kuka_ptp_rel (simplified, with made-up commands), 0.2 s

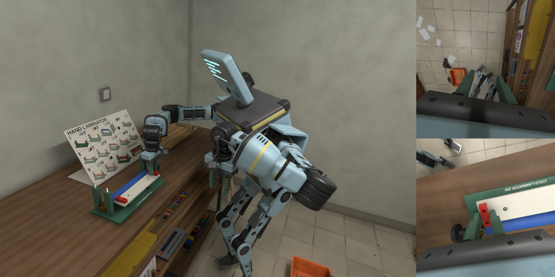R joints 114 17 -87 83 -93 92 -69, 544 -54 84, 1 0 -100, 71 71 1, 22. L joints 126 71 -76 123 107 -108 -94, 380 338 221, 0 0 -100, 51 -86 0, 48. Torso joints 418. Base. Camera 710 954 719, -37 -83 -41, -92 39 5

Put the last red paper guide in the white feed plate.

R: GRIP(29.7)
